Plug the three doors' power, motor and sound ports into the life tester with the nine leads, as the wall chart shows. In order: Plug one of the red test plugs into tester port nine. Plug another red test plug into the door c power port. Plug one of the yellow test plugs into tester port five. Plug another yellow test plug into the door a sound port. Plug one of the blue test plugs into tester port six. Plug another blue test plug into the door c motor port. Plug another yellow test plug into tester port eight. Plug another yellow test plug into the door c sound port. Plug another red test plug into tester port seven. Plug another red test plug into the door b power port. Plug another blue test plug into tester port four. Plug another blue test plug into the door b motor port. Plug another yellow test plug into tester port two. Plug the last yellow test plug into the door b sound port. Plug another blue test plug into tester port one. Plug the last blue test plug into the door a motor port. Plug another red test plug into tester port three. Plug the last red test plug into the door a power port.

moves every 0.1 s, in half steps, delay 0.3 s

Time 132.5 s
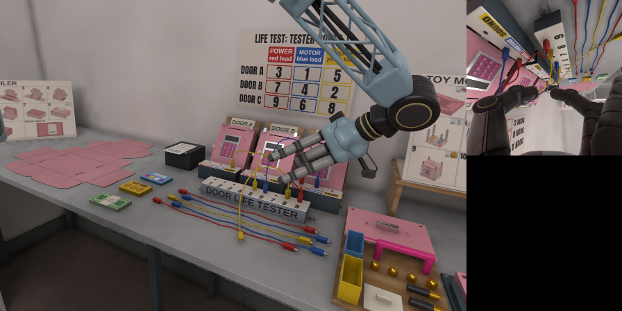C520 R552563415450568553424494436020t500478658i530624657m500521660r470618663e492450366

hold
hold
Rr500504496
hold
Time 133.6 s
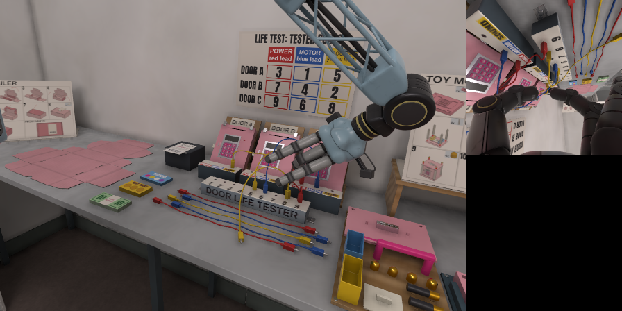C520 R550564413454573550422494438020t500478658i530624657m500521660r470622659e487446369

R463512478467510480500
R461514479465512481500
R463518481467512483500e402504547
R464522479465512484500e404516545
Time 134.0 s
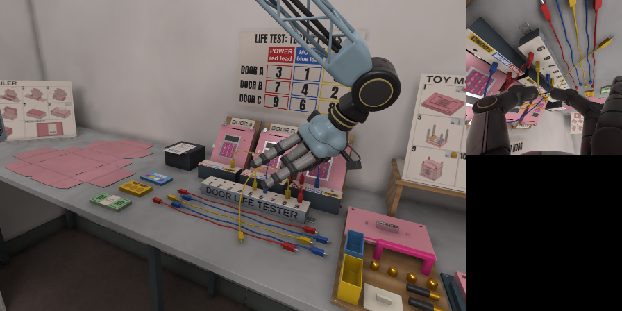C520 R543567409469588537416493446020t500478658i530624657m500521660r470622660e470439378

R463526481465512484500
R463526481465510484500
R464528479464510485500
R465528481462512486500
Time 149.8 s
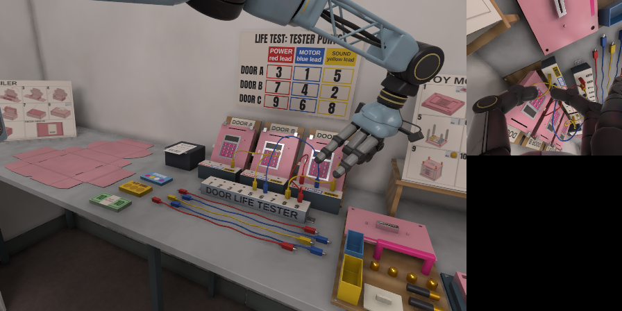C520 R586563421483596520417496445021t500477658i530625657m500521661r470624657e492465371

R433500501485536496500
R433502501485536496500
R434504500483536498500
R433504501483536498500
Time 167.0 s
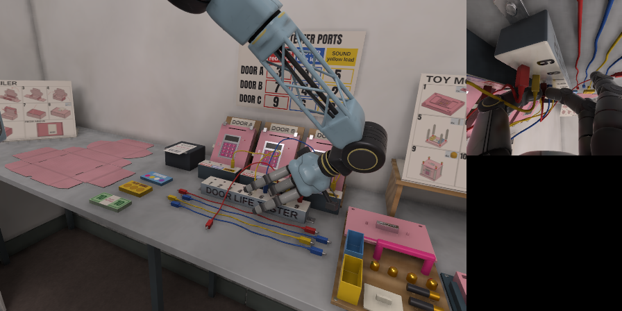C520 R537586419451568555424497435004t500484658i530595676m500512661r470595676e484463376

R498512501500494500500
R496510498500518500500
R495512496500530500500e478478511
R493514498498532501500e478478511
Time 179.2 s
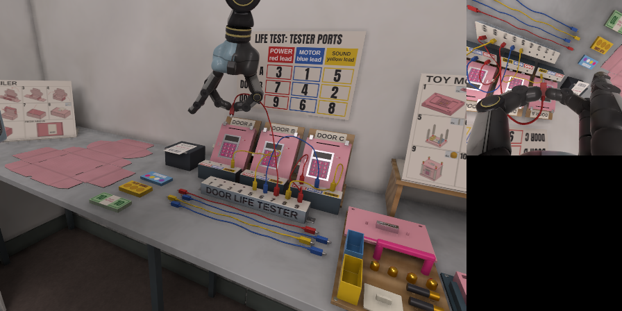C520 R506529434498594533401493513005t500483657i530601674m500512660r470595676e403424384

R536572541540500493500e551540521
R519592528540500493500e546556528
R509606516538500494500e539572531
R503612508531500494500e537584532
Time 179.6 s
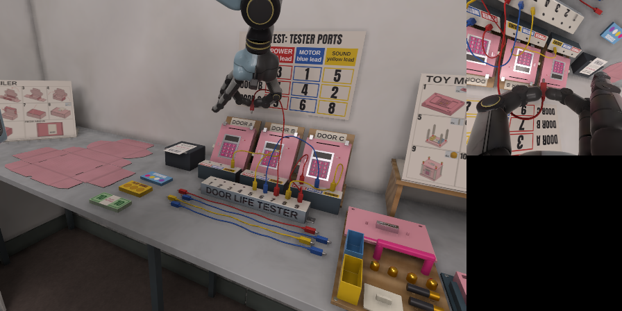C520 R518533447503581558401495511005t500484657i530601674m500512660r470595676e415428387

R501612502520500497500e530588530
R498608501513500498500
R499600498
R499590498m500474483
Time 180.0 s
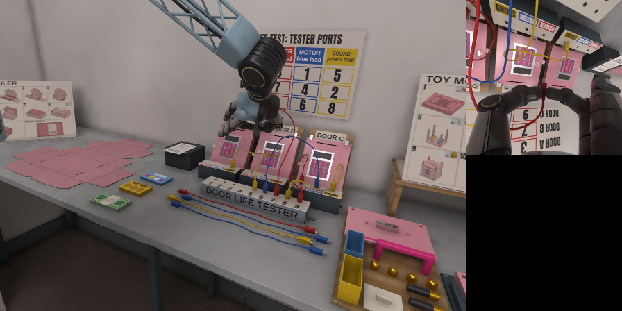C520 R520555450505566575401497510005t500484657i530601674m500512660r470595676e423444393

R499566498
R497542500
R499520498t500514492m500476485r500499500e498520504
R499508498t500511494i500505497m500481489r500497501
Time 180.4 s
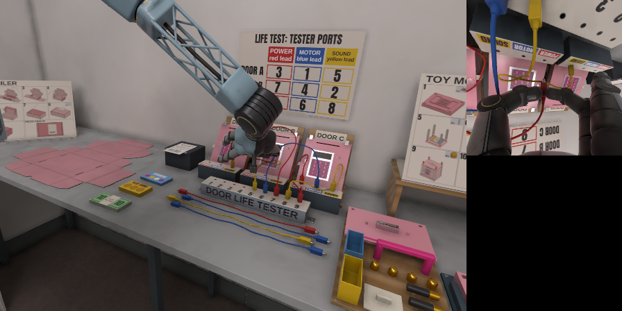C520 R521574450506563578401497510005t500484658i530601674m500512660r470595676e428457396

Rt500508496m500486493r500496502
Rm500487493r500499501
Ri500504497r500501500
Ri500504497
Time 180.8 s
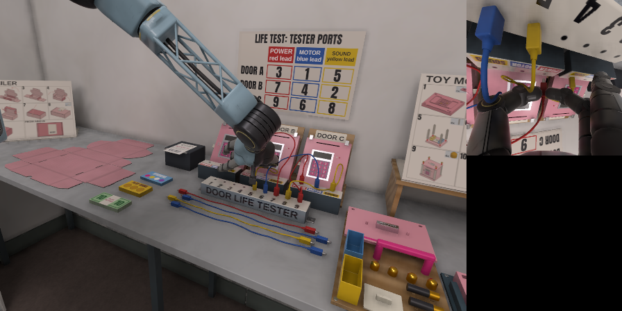C520 R520578450506563578400497510005t500484658i530602674m500512661r470593677e428460397

hold
R500504503502498499500
R499510506502496499500
R501516504502496499500
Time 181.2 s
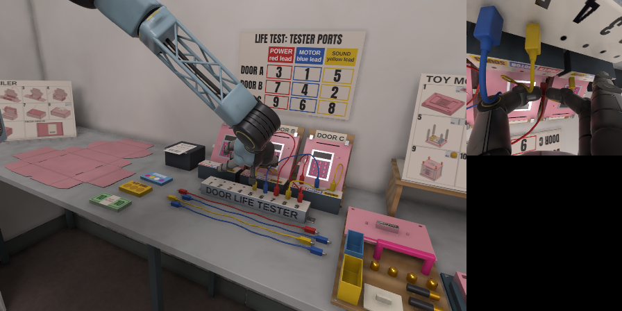C520 R520578450506563578401497510005t500484658i530602674m500512661r470593677e428460397

R502516503
R501512502
R500508500
Ri500506496m500485492r500502499
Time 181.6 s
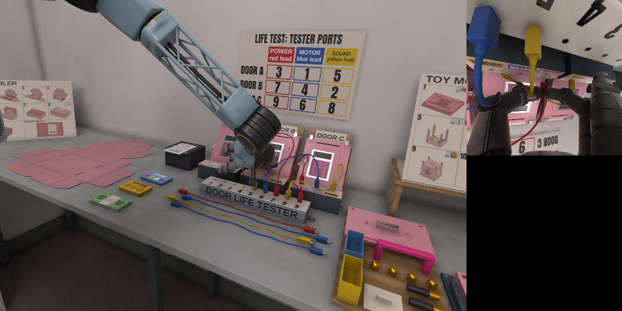C520 R520581451504562578400498507005t500484658i530602674m500512661r470593677e429463397

Rt500510495m500483490
Rt500512493m500481488
Rt500513492m500479486
R500506500500498500500t500515491m500475484
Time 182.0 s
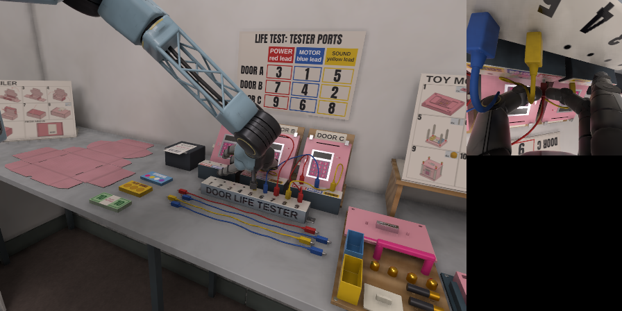C520 R520582452504562579400498507004t500484658i530602674m500512661r470594677e429464397

R500510500500490500500t500516490m500474482
R502514499500484500500
R500516500500496500500
R498514501498510501500
R498514501498502501500
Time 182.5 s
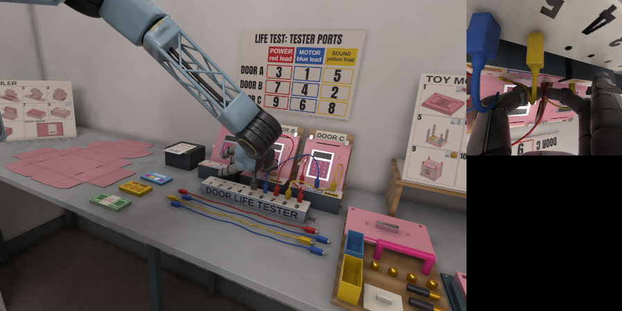C520 R520582452501562579400498503004t500484658i530602674m500512661r470595676e432465397

R501516502498490501500
R500518500498498501500
R497518500499512498500e482506503
R497518502499512498500e478508504
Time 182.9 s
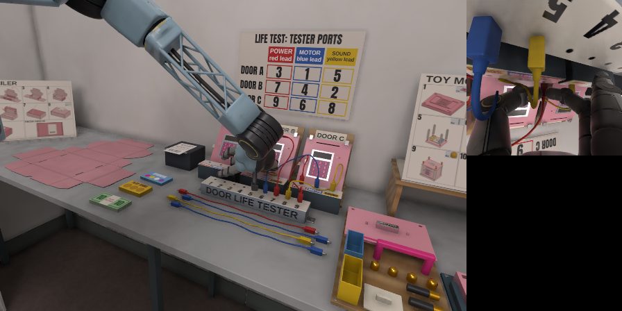C520 R520583451500561579400498502005t500484658i530602674m500512660r470595676e432465397

R498516501e490510503
R498514501
R498510501
hold
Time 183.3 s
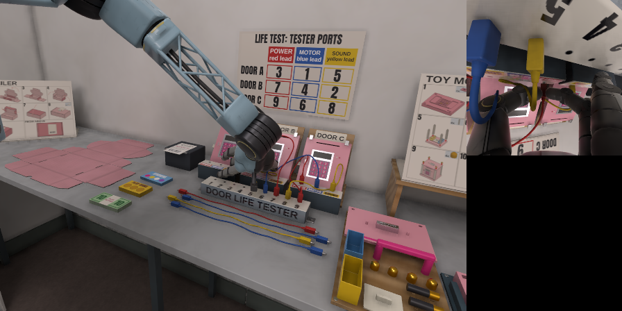C520 R520583451504561579400499507005t500484657i530602674m500512660r470595676e429465397

hold
R501512502498484501500
R504514502498474501500
R501516502500494500500
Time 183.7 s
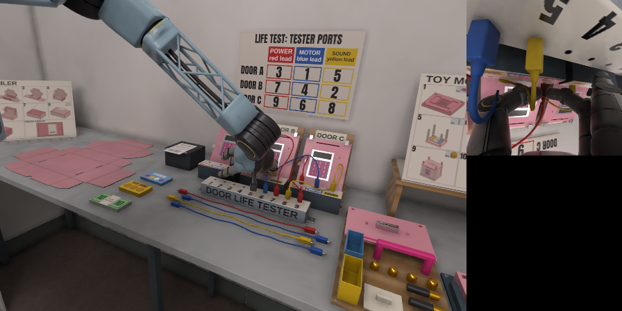C520 R520583451504562579400499507005t500484658i530602674m500512661r470595676e429465397

R498518501500516500500
R498518501500502500500
R501518502498484501500
R501520502498496501500
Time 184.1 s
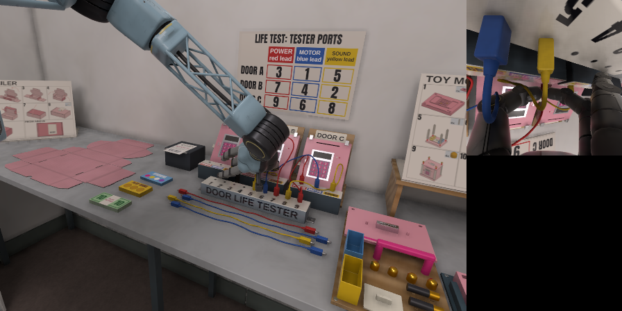C520 R520583451501561579400498503005t500484657i530602674m500512660r470595676e432466397

R497520500499518498500e471506505
R496514498499516496500
R498514497499506498500
R499508498
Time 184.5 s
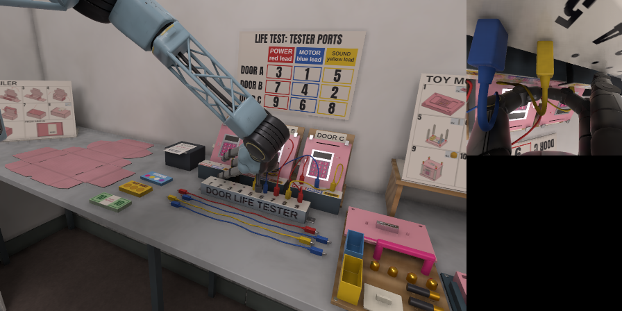C520 R520584452501561579400497504004t500484658i530602674m500512660r470595676e432466397

R499504498
R500502497
hold
hold
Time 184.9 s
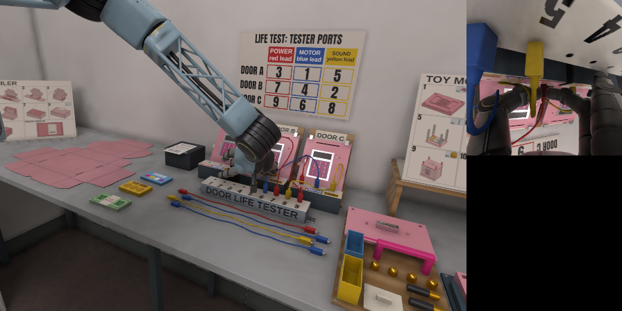C520 R520584452504562579400498506004t500484658i530602674m500512661r470595676e430466397

hold
R499500498
R499496498
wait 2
Rt500514491i500504498m500477484r500503499
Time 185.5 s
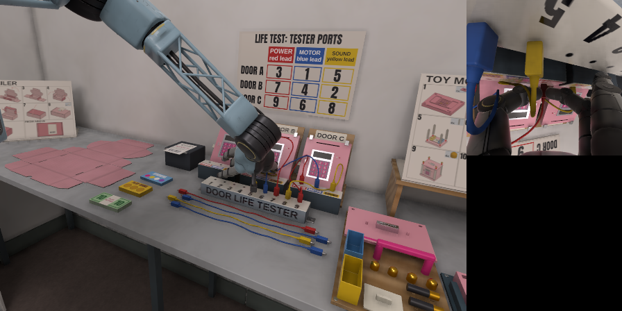C520 R520584452504562579400498506004t500484658i530602674m500512661r470595676e430465397

Rt500506495i500514491m500489491r500514492
R502498499t500496500i500519486m500503498r500523486
R502500499t500493501i500514489m500509499r500520487
Rt500492501i500508493m500510500r500517487
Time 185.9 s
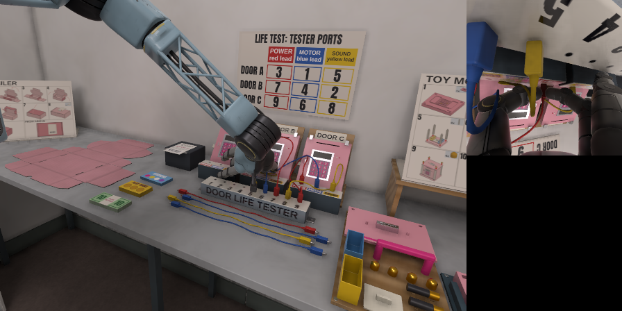C520 R520584452504562579400498507004t500484658i530607671m500512661r470599674e430465397

R499500498t500495500i500507494
R498494494m500503500
R499486488i500503497
R498476481496504501500m500499500
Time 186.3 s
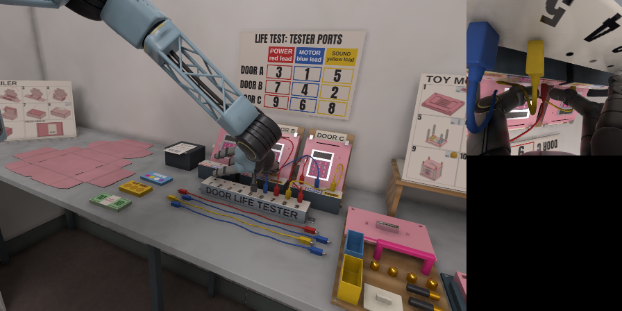C520 R520584452504562579400498507018t500478658i530620661m500520660r470621660e430465397

R497468477492508503500
R499468478488514507500
R501476482480520510500t500501500
R500482487476524511500e464454492
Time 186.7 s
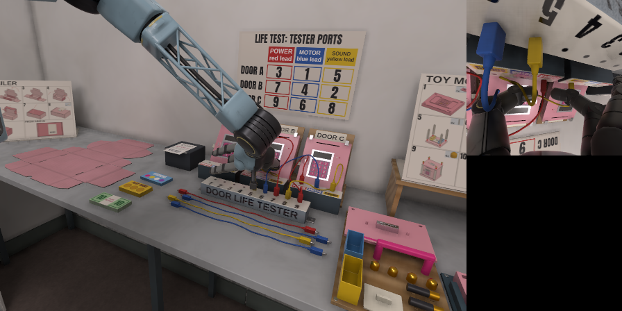C520 R520579448506564577400497510021t500477658i530624657m500521660r470624657e428460397

R499486488475526514500
R499488488475528517500
R502486489475528517500
R500486490476526518500
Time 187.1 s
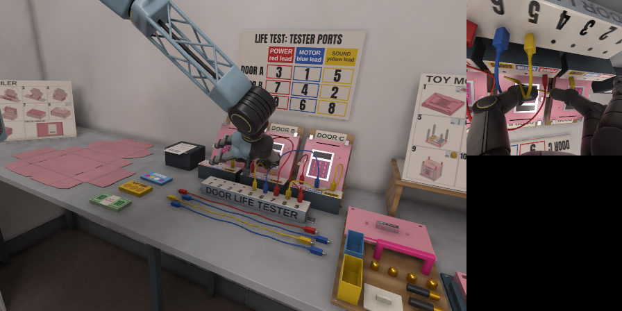C520 R520575445512575565404492527020t500477658i530624657m500520660r470624657e422450395

R502484489477526520500
R504480482479526521500e507472490
R505472476481526522500t500500501e508478491
R505464471485524524500
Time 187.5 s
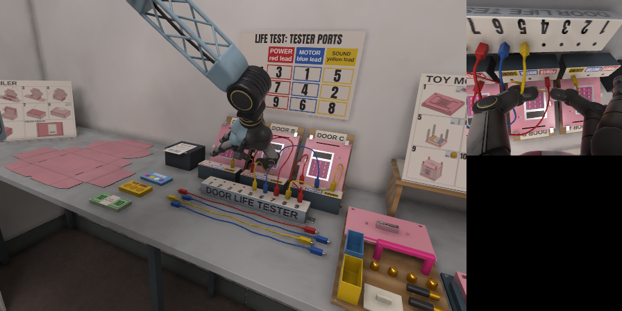C520 R520573442512586549413486547019t500478658i530624657m500520660r470625657e423441392

R509460468489522521500
R508466474492516516500
R504476485496508511500
R501488492t500500499
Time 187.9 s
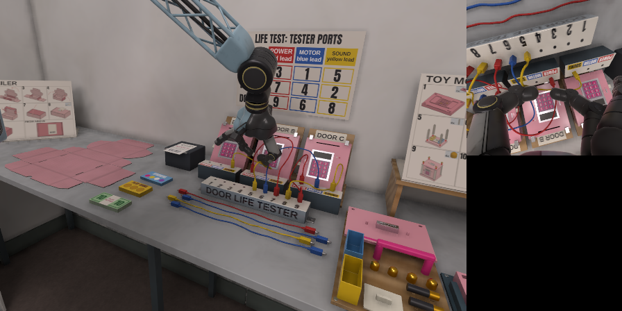C520 R522566436506592538426479564020t500477658i530624657m500520660r470625657e425435389

hold
hold
hold
hold
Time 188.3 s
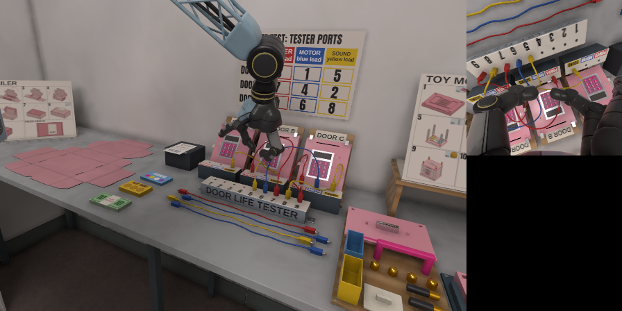C520 R522562434503593536430477567019t500478658i530624657m500520660r470625657e426432388

hold
R490504497500506500500
R478510491498512501500
R459520486498520501500
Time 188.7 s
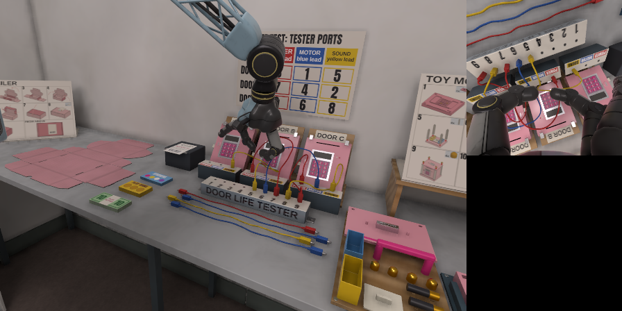C520 R522563434503593536429477567019t500478658i530624657m500520660r470625657e426432388

R445528481498528501500
R436534478498532501500e434502502
R432534476498534501500e428504502
R431536475498536501500e429504499
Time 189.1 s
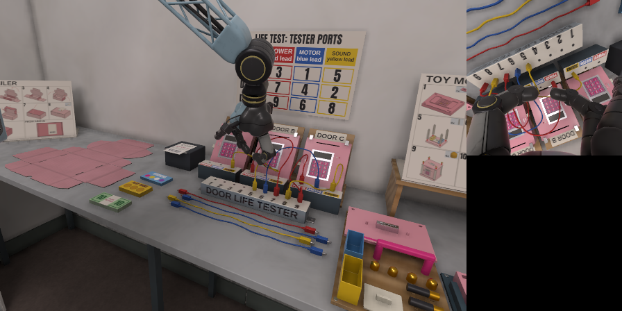C520 R514567431507594534440477577019t500478658i530624657m500520660r470625657e419432389

R431536475498536501500e432504496
R431536475497536502500e436504496
R429536476497536502500e438504494
R430536478498534501500e440504493
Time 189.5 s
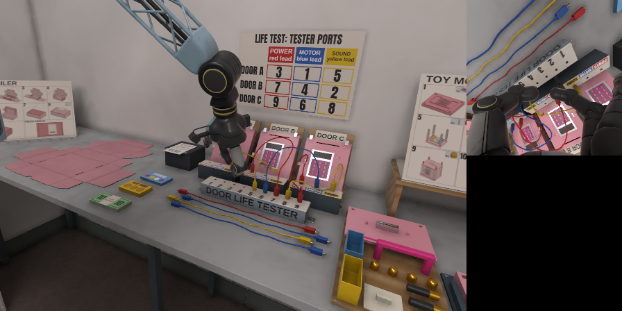C520 R500574426515594531463476590019t500478658i530624657m500520660r470625657e404432389

R432536476500534503500e444506492
R431536475500536503500
R432536476498536501500
R435534477498532501500e460500490
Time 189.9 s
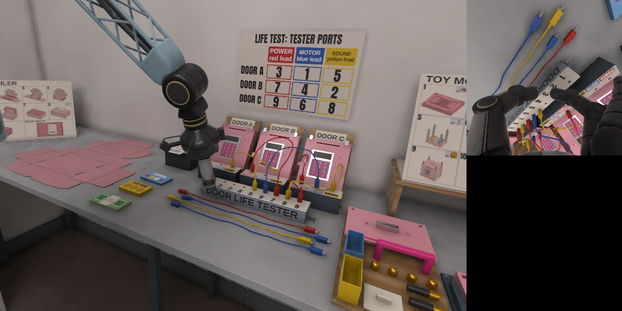C520 R485582421521594526488476596019t500478658i530624657m500520660r470625657e392433387

R441530479500530503500e468500491
R457522483500522503500e480500493
R472514489498514501500
R486506495
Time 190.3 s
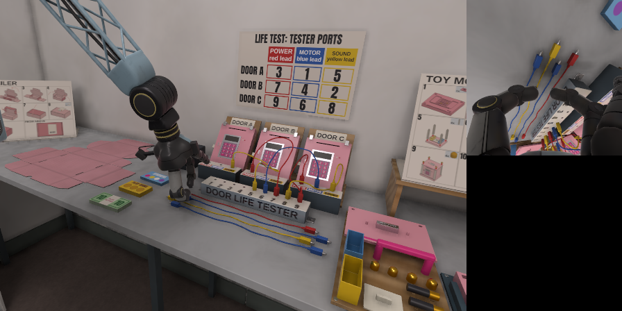C520 R472589416525595520513476596019t500478658i530624657m500520660r470625657e383434385

R496502501500502500500
R500500500
hold
hold
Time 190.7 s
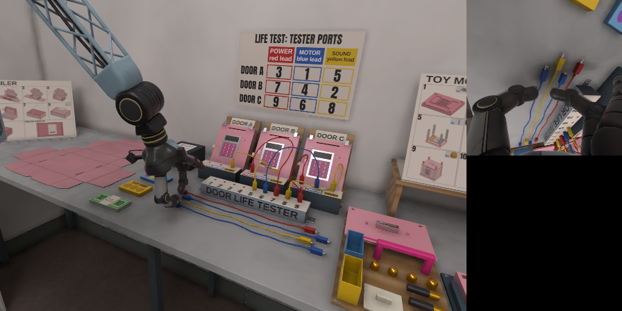C520 R468591415526595518520477595019t500478658i530624657m500520660r470625657e381433385

hold
R494510505
R486520508500498500500
R484528509
R486530508500498497500
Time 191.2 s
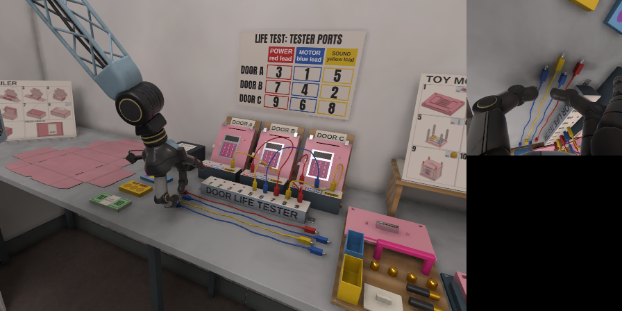C520 R467592415526595518520476595019t500478658i530624657m500520660r470625657e381434385

R492524506e478532507
R496514505
hold
hold
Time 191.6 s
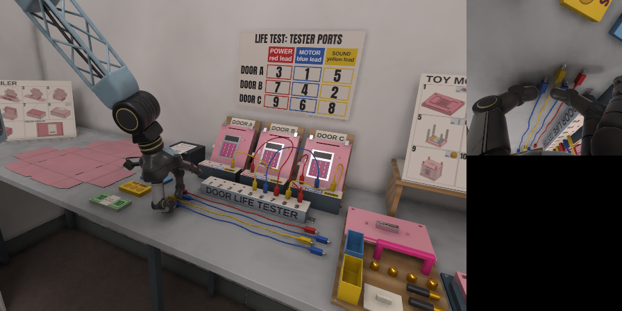C520 R465598417527595518518476595019t500478658i530624657m500520660r470625657e378440386

hold
Rt500499501
Rt500501501m500499501
R499502498501498502500t500505501m500496501
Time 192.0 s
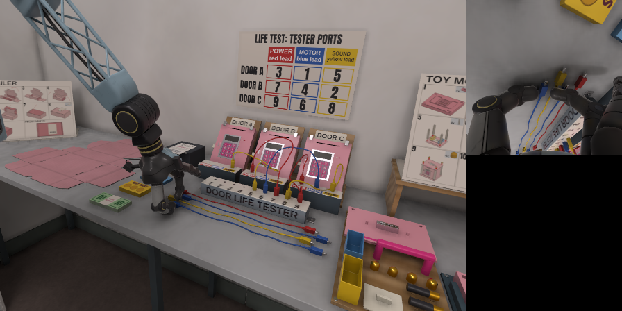C520 R465598417527595518518476595019t500478657i530624657m500520660r470625657e378440387

R500502497502498503500m500495500
Rt500505500m500494500
R501504502t500504500m500494500
Rt500503500m500495500
Rt500501498i500499501m500495497r500499501
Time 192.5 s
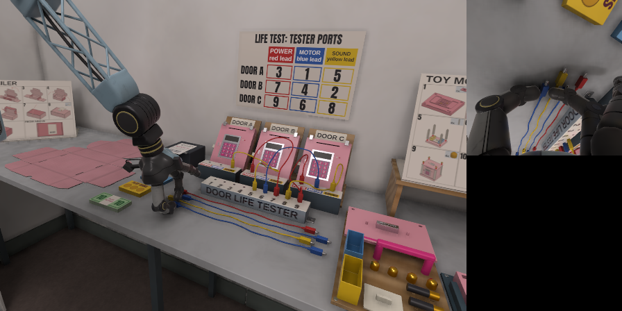C520 R465599417525595519518476595010t500482658i530624657m500516660r470625657e378441387

Rt500501498i500497503r500497503
R500500500500500500500r500496504
R500490497t500503499i500495504m500496499r500495504
R496478495i500495504r500495504
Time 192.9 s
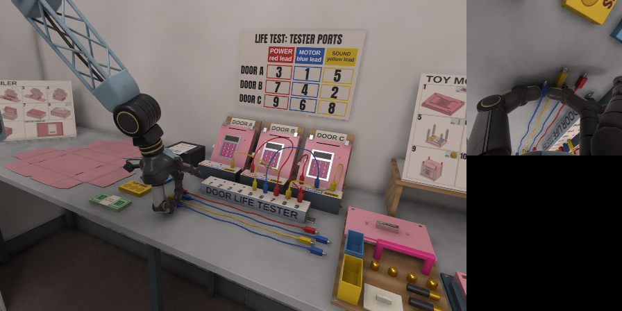C520 R465599417525595519518476595007t500483657i530624658m500513659r470624658e378441387

R482466493r500496503
R462464493500498500500t500504499i500496503m500495498r500496503e478458474
R440478500500496500500t500504498i500494505m500494497r500494504
R425500507499494498500t500505498i500493505m500493497r500493505e481470479
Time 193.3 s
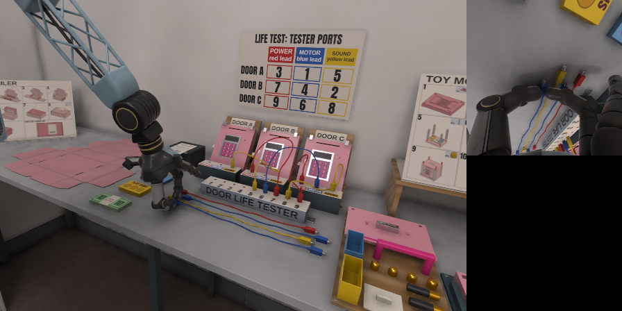C520 R464596417525595519518476595005t500483657i530619662m500512660r470618662e379438386

R437520510i500492505m500492496r500493505e491490492
R463530511t500506497i500493504m500491496r500493505
R483528508t500507497i500492505m500490495r500492505
R495516504t500507496i500493504m500489494r500493504
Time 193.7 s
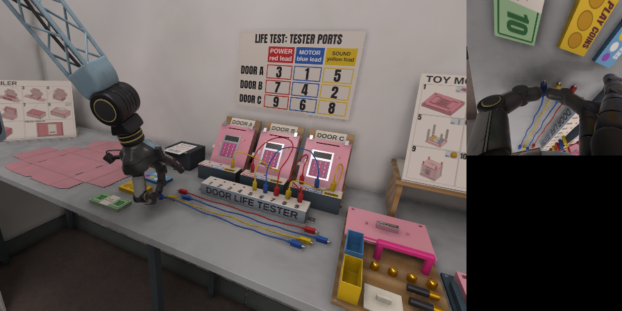C520 R450594418526595520515476596005t500484658i530611668m500512660r470611668e373431381

R500506500t500508496i500492504m500488494r500494503
Ri500493503m500487493r500494503
Rt500509495i500496502m500486492
Ri500500501m500485491r500498501
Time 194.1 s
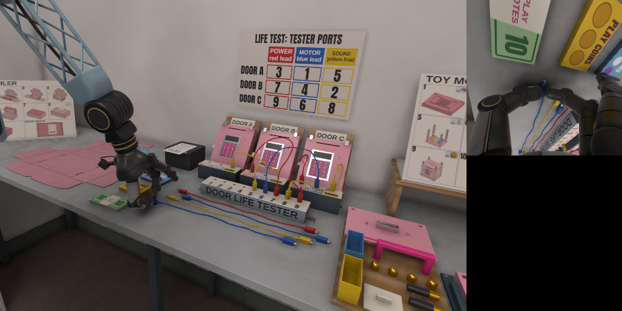C520 R448598419525595519515476596004t500484658i530602673m500512661r470602673e372434382

Rt500507496i500501500m500488493r500501500
Rt500502499m500496498
Rt500499500i500499500m500501500
hold
Rt500498500m500501500r500499500
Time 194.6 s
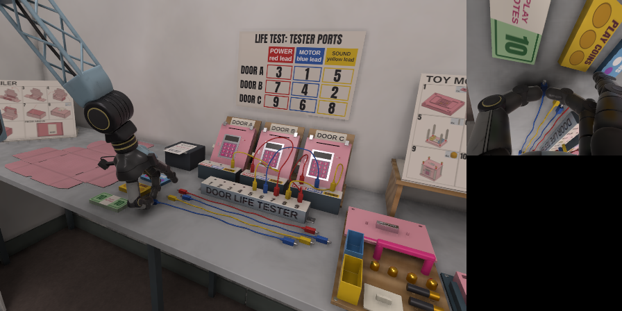C520 R448598419525595519515476596004t500485658i530599674m500512661r470600674e372434382

Rt500498500m500502500
R502500499t500496500m500504500
Rt500494500i500512493m500507500r500512493
Ri500519489r500516490
Ri500520488m500504499r500516490
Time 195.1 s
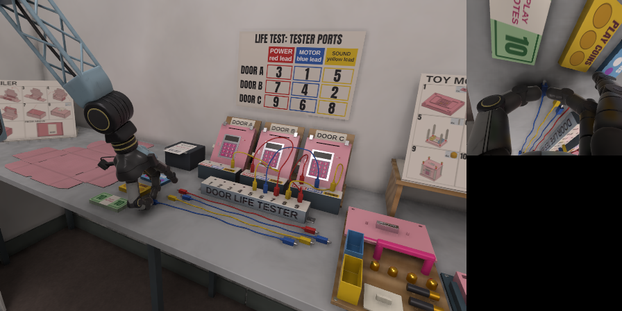C520 R447598419525595520515476596008t500483658i530598674m500514661r470599674e372434382

Ri500513491r500514490
Ri500508493r500510492
R500498500
R500488497i500504497r500504497
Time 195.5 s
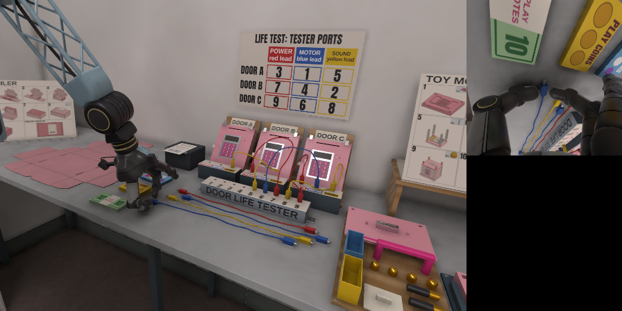C520 R448598419525595520515476596019t500478658i530618663m500520660r470616664e372434382

R501478494500500503500
R501466492500500510500e533456490
R504460492502500519500e558444491
R506466495502500526500
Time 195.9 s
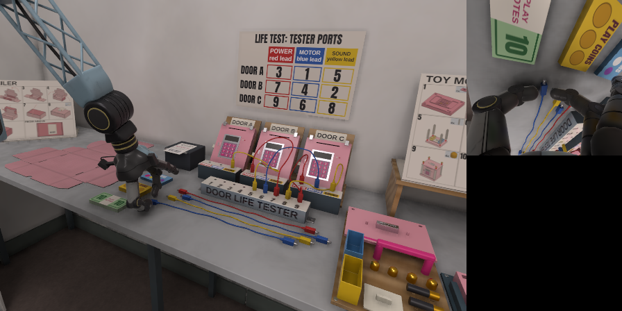C520 R448596418525595520515476596020t500477658i530624657m500521660r470624657e373431381

R510478497504500535500
R512492499503500540500
R512498499503502540500
R510502497504502542500
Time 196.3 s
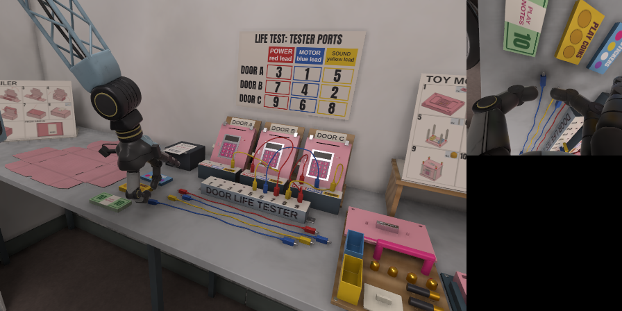C520 R448589417511597521518477596020t500477658i530625657m500521660r470625657e389421380

R510504497506502541500e602516518
R512506499507502542500e602526518
R510506500509502541500
R512506496509502541500
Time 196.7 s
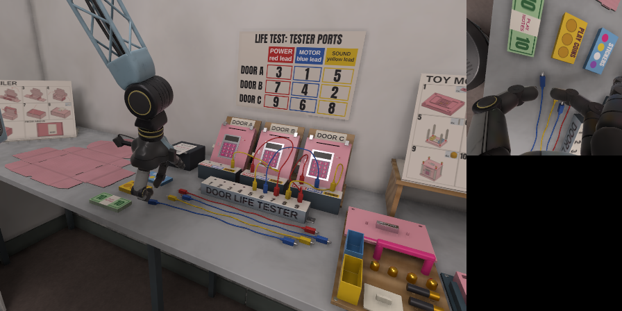C520 R449589417484596524525481595020t500477658i530625657m500521660r470625657e411421383

R512504496509504541500
R510506497509504538500
R509508498509504536500
R506506498508502527500
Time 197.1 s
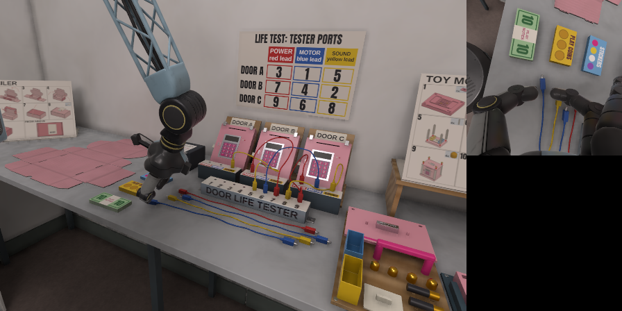C520 R451590416458586529532484593020t500477658i530625657m500521660r470625657e432427385

R506502498506502518500
R502500499503500510500
R500502500502500506500
R500502500
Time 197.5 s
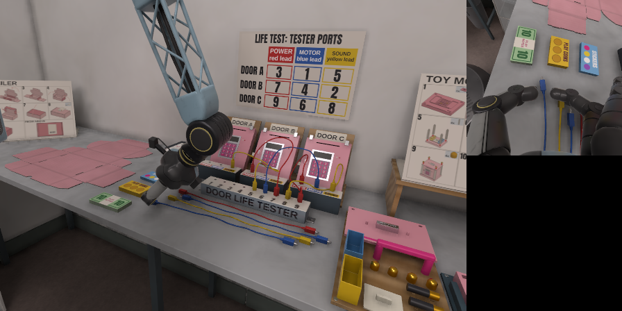C520 R452591416442573535537486592020t500477658i530625657m500521660r470625657e446434385

hold
hold
R492510503499498498500
R486522505499494498500
